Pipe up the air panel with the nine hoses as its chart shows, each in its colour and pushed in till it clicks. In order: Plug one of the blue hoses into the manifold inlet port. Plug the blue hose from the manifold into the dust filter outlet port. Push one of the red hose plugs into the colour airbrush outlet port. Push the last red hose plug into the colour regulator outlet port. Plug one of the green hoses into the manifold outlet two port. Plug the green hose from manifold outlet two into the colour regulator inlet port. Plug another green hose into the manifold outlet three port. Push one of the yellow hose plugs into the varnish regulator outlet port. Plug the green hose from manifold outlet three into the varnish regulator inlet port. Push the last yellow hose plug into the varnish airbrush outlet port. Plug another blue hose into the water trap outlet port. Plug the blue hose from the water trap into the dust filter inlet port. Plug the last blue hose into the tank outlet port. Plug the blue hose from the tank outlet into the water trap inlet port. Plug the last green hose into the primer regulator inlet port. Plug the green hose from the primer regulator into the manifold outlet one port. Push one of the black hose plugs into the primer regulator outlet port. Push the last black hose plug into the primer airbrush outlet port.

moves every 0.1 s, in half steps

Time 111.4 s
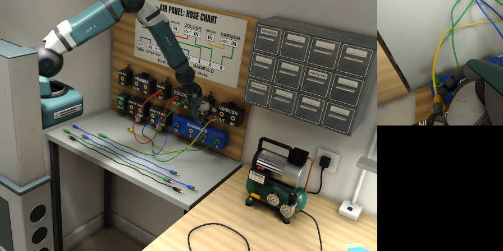C526 R542675624591541503460586532003t518534606i519558609m507544565e455559595

R526500542498492500500i500496498
R514502524500496500500i501496498
R504500509m500500501
hold
hold
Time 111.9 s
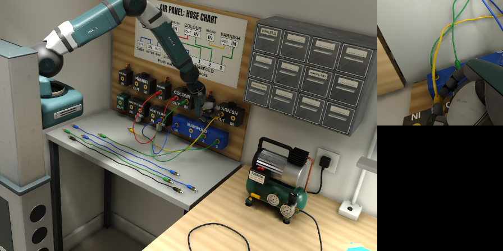C526 R546675630591542506459586529003t518534606i519558609m507544565e456562597

R501500504498498501500
R504500509497496505500
R503500511
R504498509
R503498505
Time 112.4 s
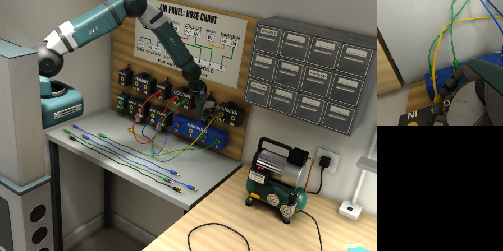C526 R547675632590544507456586527003t518534606i519558609m507544565e457563598

hold
hold
R502500500498496500500
R504500501496494499500t500506497i501493496
R503500503498496500500t501510495i502490494
